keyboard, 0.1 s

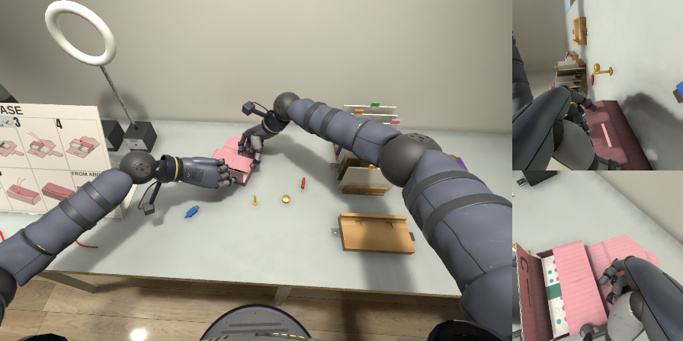R -31 586 468, -25 80 -55, -48 39 79, 41, tips 15 8 118, 15 85 118, 6 44 74, -10 40 66, -21 39 60. L -103 548 394, 29 67 69, -93 1 38, 55, tips 16 1 124, 15 -94 126, 6 -43 74, -10 -40 66, -22 -39 60. Base. Camera 1409, 0 81 59, 100 0 0

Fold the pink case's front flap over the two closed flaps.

L> d2 r1 w5 x1
